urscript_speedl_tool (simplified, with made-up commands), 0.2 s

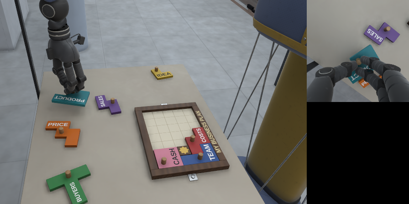R -244 535 759, 4 100 -1, 77 -4 -64, 0, tips 0 -12 176, 15 15 178, -15 4 175. Camera 620, 4 61 79, 100 -6 0

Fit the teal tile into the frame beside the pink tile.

speedl(in_tool([0.082, 0.233, -0.011, -0.08, -0.04, 0.95]), a=5)
rq_move(255)
set_thumb([0.000, 0.000, 0.000])
set_index([0.000, 0.000, 0.000])
set_middle([0.000, 0.000, 0.000])
